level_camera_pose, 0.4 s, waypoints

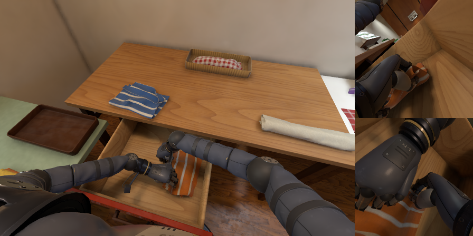R -40 745 305, 30 95 -5, -92 30 24, 0, tips 18 44 122, 22 59 125, 4 59 125, -12 54 122, -27 56 109. L -25 750 194, 46 88 -12, -85 47 22, 0, tips 17 -42 122, 22 -58 126, 4 -55 126, -13 -50 122, -28 -51 109. Base. Head 15 52. Camera 1408, 0 79 62, 100 0 0
R490686326530595495408530524000t500500500i500500500m500500500r500500500l500500500 L494688298546588488415547522000t500500500i500500500m500500500r500500500l500500500 B500500500 E500500

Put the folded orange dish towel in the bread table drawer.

R487688327530595493408530523000t500519491i499485494m500494497l500501500 L492689299545588488414547522000t501479490i498516494m501508496r500500499
